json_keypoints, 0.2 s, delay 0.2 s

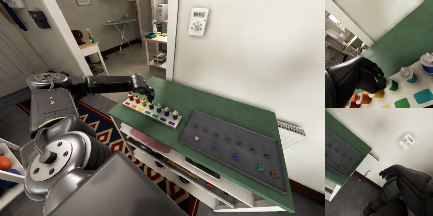R 376 -427 283, 0 0 -100, 100 0 0, 81, tips 13 -10 103, 18 89 104, 3 90 105, -11 90 102, -24 88 86. L 486 433 96, 0 0 -100, -95 -31 0, 13, tips 13 -26 105, 20 -52 106, 5 -52 105, -9 -35 47, -18 -35 43. Base. Head 38 46. Camera 116 49 562, 55 43 -72, 61 -79 0
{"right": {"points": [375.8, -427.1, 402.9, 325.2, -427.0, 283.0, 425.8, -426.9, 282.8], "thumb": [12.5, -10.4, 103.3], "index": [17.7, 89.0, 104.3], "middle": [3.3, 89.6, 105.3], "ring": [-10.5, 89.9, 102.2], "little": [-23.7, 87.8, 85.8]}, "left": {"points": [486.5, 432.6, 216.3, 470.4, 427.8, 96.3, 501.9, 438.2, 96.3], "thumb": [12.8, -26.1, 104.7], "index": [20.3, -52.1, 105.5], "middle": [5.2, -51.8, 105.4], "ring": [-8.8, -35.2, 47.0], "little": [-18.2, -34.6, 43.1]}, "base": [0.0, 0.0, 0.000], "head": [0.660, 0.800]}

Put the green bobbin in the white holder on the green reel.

{"right": {"points": [375.5, -427.3, 402.9, 324.9, -427.2, 283.0, 425.5, -427.1, 282.8]}, "left": {"points": [485.9, 432.7, 205.7, 476.2, 430.0, 85.7, 495.2, 436.3, 85.7], "thumb": [14.8, -37.1, 101.7], "index": [19.1, -45.6, 103.6], "middle": [5.0, -46.5, 103.4], "ring": [-8.8, -36.2, 47.0], "little": [-18.2, -35.6, 43.1]}, "base": [0.0, 0.1, 0.000], "head": [0.658, 0.800]}
